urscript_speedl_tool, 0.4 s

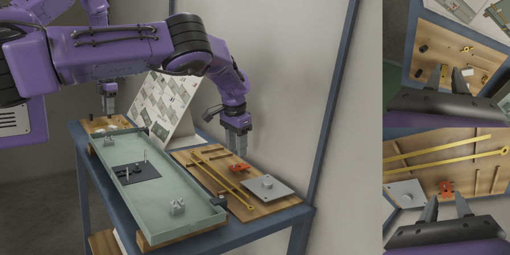R 160 394 856, 16 98 8, -50 1 87, 42. L -330 413 1229, 0 100 -1, 63 0 -77, 29. Base. Camera 483, 2 36 93, 100 -5 0

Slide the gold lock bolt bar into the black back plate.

speedl(in_tool([-0.006, -0.001, 0.006, 0.00, 0.00, 0.00]), a=5) # right
rq_move(142) # right
speedl(in_tool([0.000, 0.000, 0.000, 0.00, 0.00, 0.00]), a=5) # left
rq_move(176) # left
set_base([0.000, 0.000, 0.000])
